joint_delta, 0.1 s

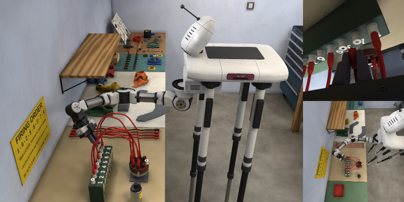R joints 12 87 -77 70 119 -106 -94, 706 281 175, -53 22 -82, -36 -93 -2, 12. Torso joints 667. Base. Camera 344 1630 1202, 4 -87 -49, -100 -5 0

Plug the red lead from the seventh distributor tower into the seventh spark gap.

R514498477516552504497488 B500500500
